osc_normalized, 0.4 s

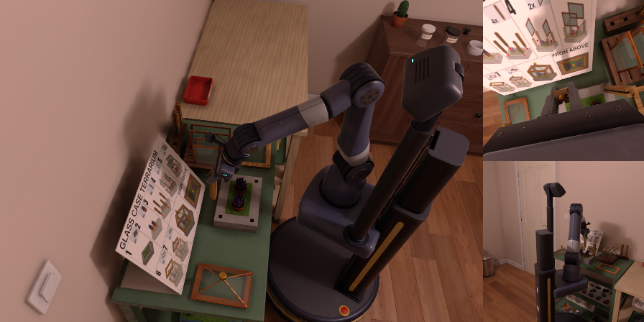R 418 345 210, 42 19 -89, 42 -91 0, 20. Base. Camera 8 924 1143, 30 -57 -77, -85 -52 5

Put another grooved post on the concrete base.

[-0.242, 0.136, -0.150, 0.000, 0.000, 0.000, 1.00, 0.000, 0.000, 0.000]
